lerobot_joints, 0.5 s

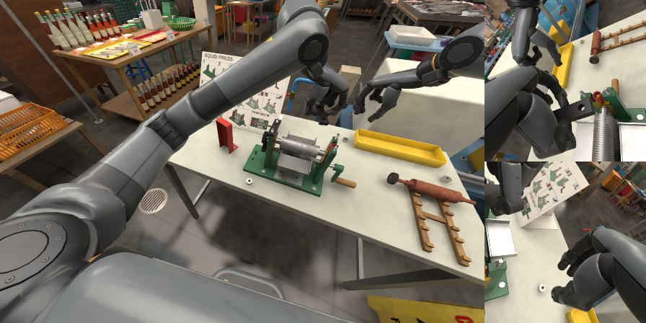R joints 120 84 -111 107 114 -45 3, 612 -231 1040, 0 -1 -100, 82 58 0, 26, tips 17 26 124, 25 68 125, 6 68 124, -13 40 66. L joints 71 28 -38 102 71 -85 10, 548 -92 1053, 2 -2 -100, -41 91 -2, 7, tips 17 -30 107, 25 -62 109, 6 -45 63, -14 -43 56. Torso joints 562. Base. Head 14 50. Camera 125 19 1312, 62 16 -77, 25 -97 0
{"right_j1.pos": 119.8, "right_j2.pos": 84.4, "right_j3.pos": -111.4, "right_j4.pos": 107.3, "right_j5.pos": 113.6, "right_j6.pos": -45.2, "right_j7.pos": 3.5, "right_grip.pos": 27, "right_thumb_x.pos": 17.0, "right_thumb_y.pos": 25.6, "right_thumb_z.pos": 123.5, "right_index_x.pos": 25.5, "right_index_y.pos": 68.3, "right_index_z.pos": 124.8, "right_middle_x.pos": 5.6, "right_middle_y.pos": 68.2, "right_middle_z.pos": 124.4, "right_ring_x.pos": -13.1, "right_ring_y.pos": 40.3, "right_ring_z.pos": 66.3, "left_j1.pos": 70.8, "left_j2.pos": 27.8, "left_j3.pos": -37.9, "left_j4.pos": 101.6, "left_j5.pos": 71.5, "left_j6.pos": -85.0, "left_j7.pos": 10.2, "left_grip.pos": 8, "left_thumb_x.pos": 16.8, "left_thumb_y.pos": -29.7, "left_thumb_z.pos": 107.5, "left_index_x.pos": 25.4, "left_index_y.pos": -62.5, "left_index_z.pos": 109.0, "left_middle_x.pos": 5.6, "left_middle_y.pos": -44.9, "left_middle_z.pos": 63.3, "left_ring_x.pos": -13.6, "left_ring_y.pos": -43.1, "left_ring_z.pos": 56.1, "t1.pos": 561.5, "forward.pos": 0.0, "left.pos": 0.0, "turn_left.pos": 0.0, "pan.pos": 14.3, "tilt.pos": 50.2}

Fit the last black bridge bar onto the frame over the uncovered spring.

{"right_j1.pos": 119.8, "right_j2.pos": 84.4, "right_j3.pos": -111.4, "right_j4.pos": 107.3, "right_j5.pos": 113.7, "right_j6.pos": -45.2, "right_j7.pos": 3.5, "right_grip.pos": 27, "right_thumb_x.pos": 17.1, "right_thumb_y.pos": 25.4, "right_thumb_z.pos": 123.6, "right_index_x.pos": 24.9, "right_index_y.pos": 67.7, "right_index_z.pos": 124.8, "right_middle_x.pos": 5.6, "right_middle_y.pos": 67.5, "right_middle_z.pos": 124.4, "right_ring_x.pos": -13.3, "right_ring_y.pos": 40.3, "right_ring_z.pos": 66.4, "left_j1.pos": 75.2, "left_j2.pos": 19.1, "left_j3.pos": -39.4, "left_j4.pos": 91.0, "left_j5.pos": 79.1, "left_j6.pos": -83.4, "left_j7.pos": -7.1, "left_grip.pos": 0, "left_thumb_x.pos": 18.5, "left_thumb_y.pos": -38.6, "left_thumb_z.pos": 104.1, "left_index_x.pos": 24.4, "left_index_y.pos": -53.6, "left_index_z.pos": 104.7, "left_middle_x.pos": 5.6, "left_middle_y.pos": -45.1, "left_middle_z.pos": 63.9, "left_ring_x.pos": -13.4, "left_ring_y.pos": -43.2, "left_ring_z.pos": 56.1, "t1.pos": 561.5, "forward.pos": 0.0, "left.pos": 0.0, "turn_left.pos": 0.0, "pan.pos": 14.3, "tilt.pos": 50.2}
